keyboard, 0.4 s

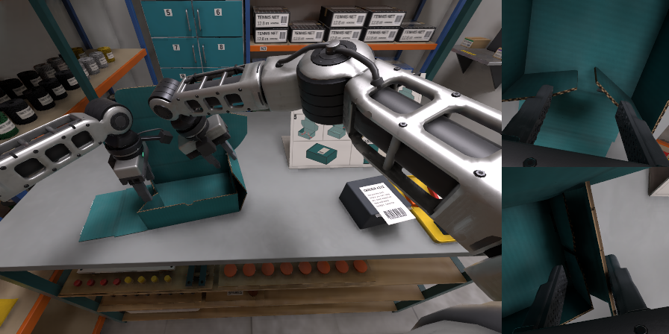R -71 368 401, 40 90 18, 88 -43 21, 40. L -274 415 346, 0 100 0, 26 0 -97, 65. Base. Head -15 45. Camera 503, 0 70 71, 100 0 0

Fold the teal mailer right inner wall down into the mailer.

R> a53 f14 s14 i7 q3 j21
